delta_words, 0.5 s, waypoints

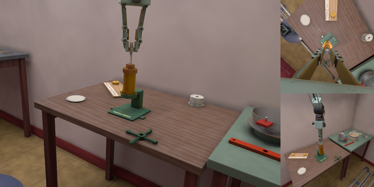R -28 130 1035, 0 100 0, 98 0 19, 27. Camera 1198, 2 31 95, 100 -7 0

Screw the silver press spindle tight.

R right 0 cw 19 close 10
